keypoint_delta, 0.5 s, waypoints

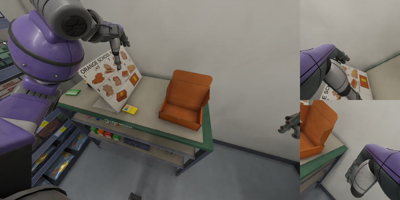R 435 304 152, 0 98 21, 0 -21 98, 0, tips 21 44 80, 17 48 125, 6 43 75, -10 40 66. L -104 156 393, 7 93 37, -17 37 -91, 96, tips 15 12 123, 21 -105 124, 4 -106 126, -12 -107 122. Base. Head 20 46. Camera 1391, 0 72 69, 100 0 0

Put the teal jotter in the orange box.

R498499500501501500501501500t500500500i500499500m500500500r500500500 L498500500502500500502500500t500500500i500499500m500500500r500500500 B489559465
